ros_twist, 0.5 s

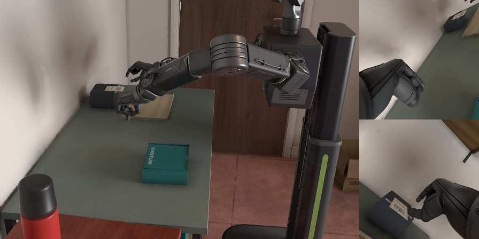R 678 -332 126, 73 4 -69, 69 3 73, 9, tips 13 24 104, 13 55 105, 5 36 62, -8 34 55, -18 32 50. L 586 199 172, 15 -8 -99, -89 42 -17, 0, tips 18 -37 68, 15 -39 104, 5 -37 63, -9 -34 56, -19 -32 50. Base. Camera 314 1523 787, 7 -91 -42, -100 -8 2

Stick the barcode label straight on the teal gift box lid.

right_twist: {linear: {x: 0.062, y: 0.020, z: -0.085}, angular: {x: -0.01, y: -0.35, z: -0.03}}
right_gripper: {position: 0.012}
right_thumb: {thumb_x: 0.000, thumb_y: -0.004, thumb_z: 0.002}
right_index: {index_x: 0.000, index_y: 0.004, index_z: 0.002}
right_middle: {middle_x: 0.000, middle_y: 0.000, middle_z: 0.000}
right_ring: {ring_x: 0.000, ring_y: 0.000, ring_z: 0.000}
right_little: {little_x: 0.000, little_y: 0.000, little_z: 0.000}
left_twist: {linear: {x: 0.000, y: 0.001, z: 0.000}, angular: {x: 0.00, y: 0.00, z: 0.00}}
left_gripper: {position: 0.000}
left_thumb: {thumb_x: 0.000, thumb_y: 0.000, thumb_z: 0.000}
left_index: {index_x: 0.000, index_y: 0.000, index_z: 0.000}
left_middle: {middle_x: 0.000, middle_y: 0.000, middle_z: 0.000}
left_ring: {ring_x: 0.000, ring_y: 0.000, ring_z: 0.000}
left_little: {little_x: 0.000, little_y: 0.000, little_z: 0.000}
cmd_vel: {linear: {x: 0.000, y: 0.000}, angular: {z: 0.000}}
